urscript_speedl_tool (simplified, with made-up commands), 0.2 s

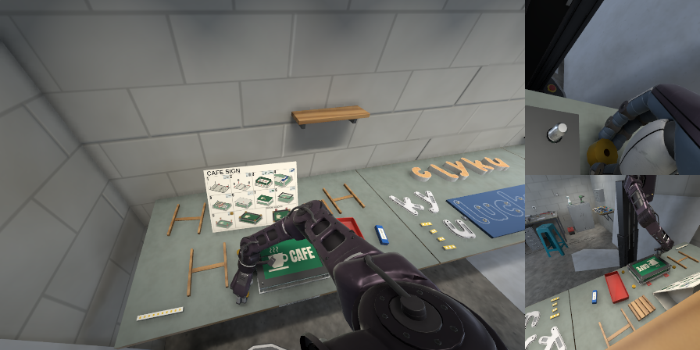R -62 769 207, 0 100 0, -38 0 -93, 19, tips 12 22 104, 20 54 105, 5 54 105, -9 36 47, -18 35 43. Base. Head -28 42. Camera 1607, 0 67 74, 100 0 0

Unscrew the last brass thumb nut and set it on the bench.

speedl(in_tool([0.000, 0.003, 0.011, 0.00, 0.00, 0.00]), a=5)
rq_move(239)
set_thumb([-0.004, -0.048, 0.017])
set_index([0.005, 0.025, 0.010])
set_middle([0.000, 0.024, 0.010])
set_ring([0.000, 0.000, 0.000])
set_little([0.000, 0.000, 0.000])
set_base([0.000, 0.000, 0.00])
set_head([0.00, 0.00])
